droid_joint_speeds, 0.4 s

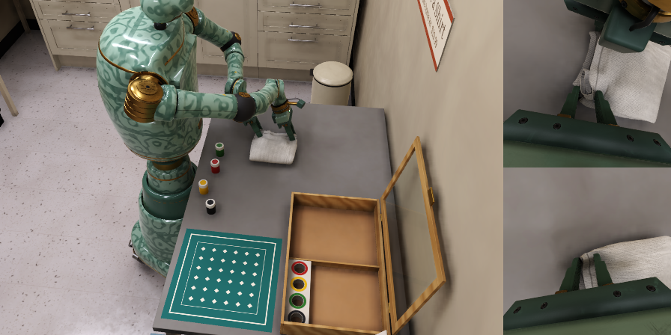R joints 75 -20 -111 52 83 -88 -69, 486 112 19, 38 -16 -91, -3 -99 16, 25. L joints 39 42 -81 127 42 -95 117, 355 120 19, 45 -13 -88, 5 -98 17, 29. Torso joints 351. Base. Camera 497 -1266 1261, -9 69 -72, 99 11 -1

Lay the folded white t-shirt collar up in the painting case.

[0.01, 0.03, 0.01, 0.03, 0.02, -0.02, 0.01, 0.86, 0.00, -0.06, 0.00, -0.03, 0.02, -0.04, 0.02, 0.85, 0.000, 0.000, 0.000, 0.000]
